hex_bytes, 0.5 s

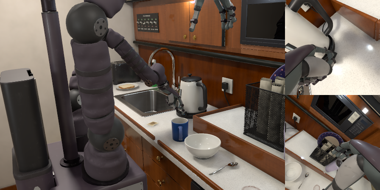R 214 57 926, 0 100 0, 90 0 43, 114, tips 15 -24 137, 21 109 141, 4 109 141, -13 110 136, -28 111 118. L 123 538 1437, -16 99 -7, -89 -17 -42, 0, tips 34 -89 106, 30 -117 140, 5 -31 67, -9 -30 61, -22 -30 56. Camera 526, -2 29 96, 100 6 0

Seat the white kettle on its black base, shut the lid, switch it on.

7FF7FA7FE8008008000008008008008008008008008008008008008008008008008047FD81B800800800FFF8008008007FF7F27F7800800800800800800800800800
